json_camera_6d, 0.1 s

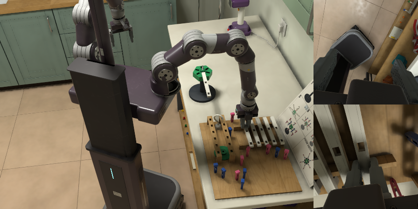R 431 99 1779, 7 73 68, -100 9 1, 17. L -188 -345 1994, 7 73 68, 96 -24 16, 94. Base. Camera 1363, -7 -73 -68
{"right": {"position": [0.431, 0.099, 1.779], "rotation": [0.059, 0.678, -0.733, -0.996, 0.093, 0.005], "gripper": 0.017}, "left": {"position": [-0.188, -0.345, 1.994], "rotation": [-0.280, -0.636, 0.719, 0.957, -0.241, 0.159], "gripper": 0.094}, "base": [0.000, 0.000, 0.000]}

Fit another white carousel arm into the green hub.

{"right": {"position": [0.430, 0.092, 1.772], "rotation": [0.059, 0.678, -0.733, -0.996, 0.092, 0.005], "gripper": 0.000}, "left": {"position": [-0.188, -0.345, 1.994], "rotation": [-0.280, -0.637, 0.718, 0.957, -0.242, 0.159], "gripper": 0.094}, "base": [0.000, 0.000, 0.000]}
